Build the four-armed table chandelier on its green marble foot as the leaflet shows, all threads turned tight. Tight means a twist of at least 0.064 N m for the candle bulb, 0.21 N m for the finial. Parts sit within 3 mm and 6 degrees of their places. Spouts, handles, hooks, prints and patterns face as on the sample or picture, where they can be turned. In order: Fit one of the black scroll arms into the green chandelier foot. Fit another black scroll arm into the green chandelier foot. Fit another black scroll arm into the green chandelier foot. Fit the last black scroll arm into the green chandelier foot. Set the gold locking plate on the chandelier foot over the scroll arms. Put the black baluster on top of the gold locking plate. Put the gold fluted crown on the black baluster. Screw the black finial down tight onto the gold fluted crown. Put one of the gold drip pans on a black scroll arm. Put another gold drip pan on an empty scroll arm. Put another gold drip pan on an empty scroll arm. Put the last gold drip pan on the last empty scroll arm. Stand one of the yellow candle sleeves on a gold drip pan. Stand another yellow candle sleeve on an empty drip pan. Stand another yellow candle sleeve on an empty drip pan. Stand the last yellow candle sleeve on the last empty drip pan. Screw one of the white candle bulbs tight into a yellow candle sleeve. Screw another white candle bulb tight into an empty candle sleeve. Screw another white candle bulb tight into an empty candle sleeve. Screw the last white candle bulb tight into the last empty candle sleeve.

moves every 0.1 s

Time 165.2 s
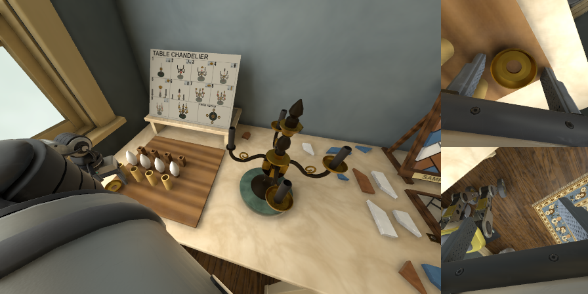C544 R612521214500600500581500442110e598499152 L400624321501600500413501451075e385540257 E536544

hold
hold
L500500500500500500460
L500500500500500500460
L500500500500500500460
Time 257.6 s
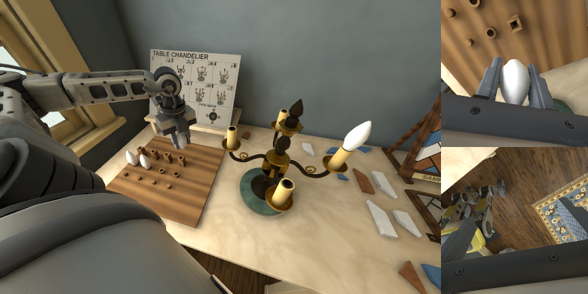C544 R612521214500600500581500442110e598499152 L469588344500600500577500564033e404531313 E536544

L544470505500490500500
L543470505500490500500e534479525
L542469504500489500500
L543469504500489500500
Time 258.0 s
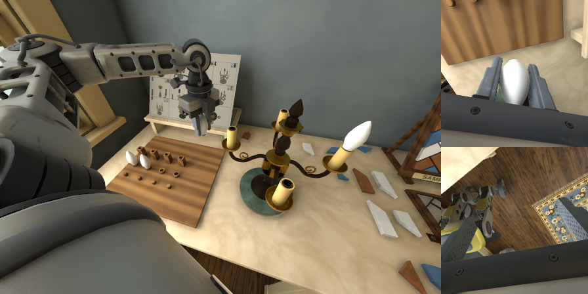C544 R612521214500600500581500442110e598499152 L489575346499600500566500575033e420522325 E536544

L543469505500489499500
L542469505500489499500
L542469505500490500500
L542468505500490500500
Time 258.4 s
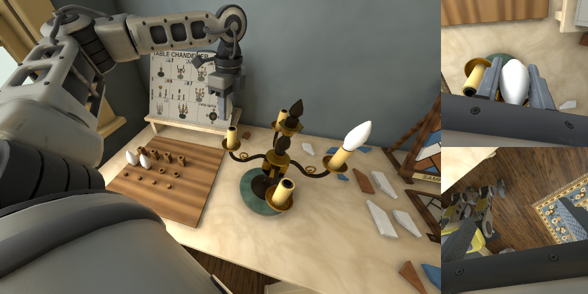C544 R612521214500600500581500442110e598499152 L508561349499600500553500585033e438513331 E536544

L542469504500490500500
L544471505501490500500
L545473505501491499500
L547479505500491499500
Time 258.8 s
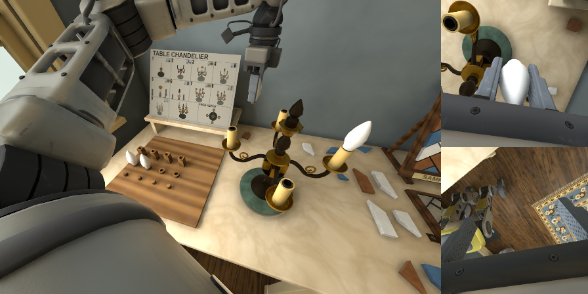C544 R612521214500600500581500442110e598499152 L525549351499600500541500591033e459506332 E536544

L549487506500492500500
L549499506501493500500
L545509506501494500500
L529515505501496500500
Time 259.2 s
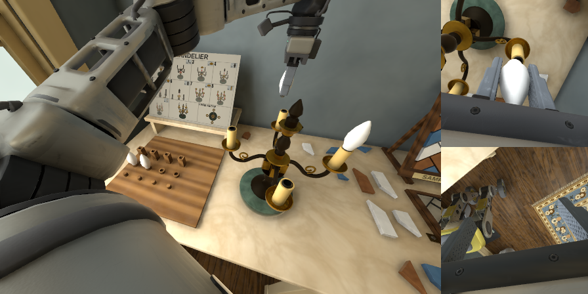C544 R612521214500600500581500442110e598499152 L546545353499600500530501596033e483505327 E536544

L513516503501498499500
L503511502500499499500
L500504501
hold
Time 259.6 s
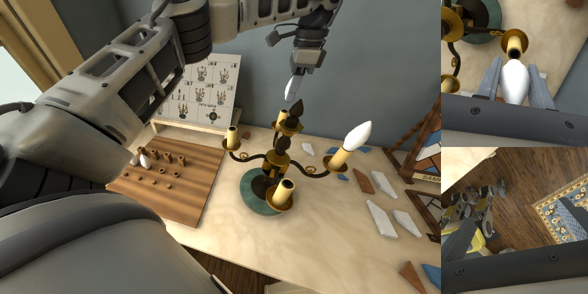C544 R612521214500600500581500442110e598499152 L552550354500600500527500596033e486508327 E536544

hold
L499505500
L499511501
L500514501501500500500
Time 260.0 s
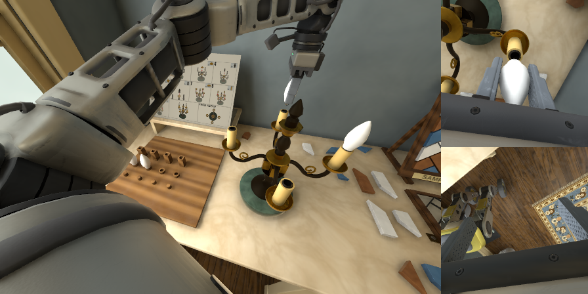C544 R612521214500600500581500442110e598499152 L552553355500600500527500596033e486509328 E536544

L500514500
L500511500
L500508500
hold
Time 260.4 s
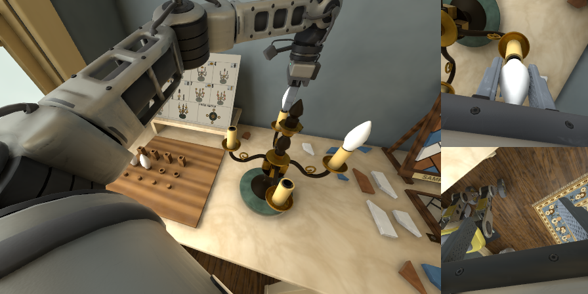C544 R612521214500600500581500442110e598499152 L552558355500600501527499596033e485511329 E536544

hold
hold
hold
L500500500500522500500
L500500500500545500500
